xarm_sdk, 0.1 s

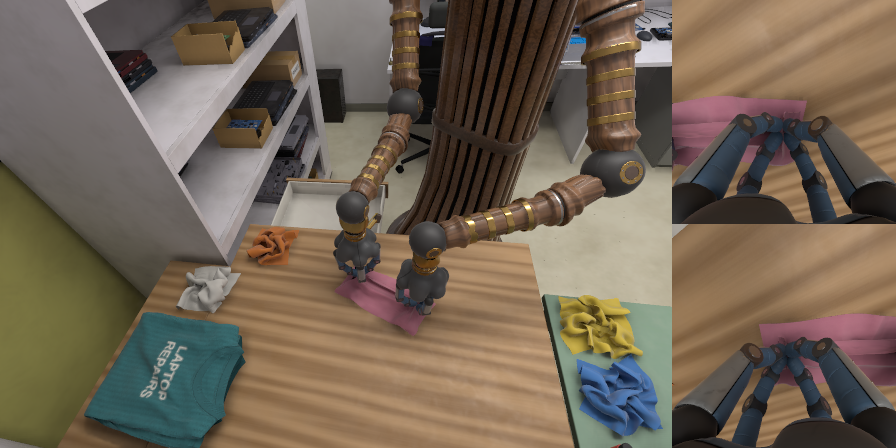R 637 84 814, 0 0 -100, 57 82 0, 6, tips 0 -7 179, 13 2 176, 1 18 177, -9 3 178. L 592 282 814, -1 0 -100, -82 57 0, 6, tips 0 10 178, 15 -1 178, 0 -15 176, -14 -3 179. Base. Camera 1010 542 1699, -38 -55 -74, -74 66 -11
right.set_servo_cartesian([636.8, 84.4, 814.3, -179.8, 0.2, 145.4])
right.set_gripper_position(24)
right.move_thumb(0.0, -7.3, 178.5)
right.move_index(13.2, 1.6, 176.3)
right.move_middle(0.9, 17.8, 176.9)
right.move_ring(-9.5, 2.7, 177.7)
left.set_servo_cartesian([591.5, 281.8, 813.9, 179.7, -0.2, -125.0])
left.set_gripper_position(26)
left.move_thumb(0.0, 10.3, 178.2)
left.move_index(14.6, -1.1, 177.9)
left.move_middle(0.5, -15.3, 175.5)
left.move_ring(-13.6, -2.9, 178.9)
base.move(0.0, 0.0, 0.0)

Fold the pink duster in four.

right.set_servo_cartesian([636.8, 84.7, 811.9, -179.8, 0.2, 145.4])
right.set_gripper_position(0)
right.move_thumb(0.0, 7.8, 168.9)
right.move_index(-4.0, -0.2, 165.4)
right.move_middle(0.4, -0.4, 166.5)
right.move_ring(10.6, -0.3, 164.0)
left.set_servo_cartesian([592.0, 281.8, 811.8, 179.7, -0.2, -125.0])
left.set_gripper_position(0)
left.move_thumb(0.0, -4.2, 169.2)
left.move_index(-6.3, -0.2, 165.0)
left.move_middle(0.0, -0.2, 166.3)
left.move_ring(10.5, -0.1, 163.7)
base.move(0.1, 0.1, 0.0)
